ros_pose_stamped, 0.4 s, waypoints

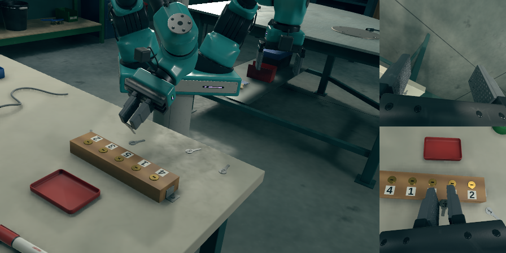R 763 -242 947, 56 -58 -59, -59 -78 21, 16. L 551 169 1007, 0 0 -100, 27 96 0, 94. Camera 1447 -294 1289, -86 23 -45, 20 97 12
right_pose: {position: {x: 0.7627, y: -0.2419, z: 0.9471}, orientation: {x: 0.858, y: -0.241, z: 0.391, w: 0.230}}
right_gripper: {position: 0.0162}
left_pose: {position: {x: 0.5507, y: 0.1695, z: 1.0074}, orientation: {x: 0.136, y: 0.991, z: 0.000, w: 0.000}}
left_gripper: {position: 0.0940}

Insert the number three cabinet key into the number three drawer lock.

right_pose: {position: {x: 0.7734, y: -0.2730, z: 0.9536}, orientation: {x: 0.774, y: -0.218, z: 0.511, w: 0.304}}
right_gripper: {position: 0.0093}
